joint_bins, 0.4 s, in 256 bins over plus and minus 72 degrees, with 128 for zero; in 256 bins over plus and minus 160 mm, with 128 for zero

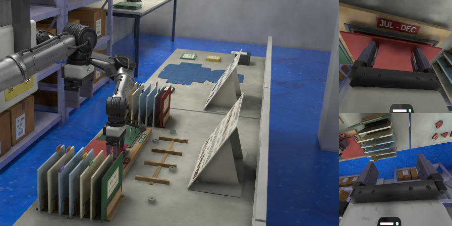R joints 106 60 -82 119 108 -105 62, 420 -280 412, 0 0 -100, 0 -100 0, 94. L joints 69 40 -96 118 66 -81 -98, 404 138 78, 0 0 -100, 1 -100 0, 85. Torso joints 369. Base. Camera 922 -1574 862, -17 93 -33, 98 20 6

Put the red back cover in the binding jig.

128 128 128 128 128 128 128 255 125 127 128 125 129 131 126 206 128 128 128 128
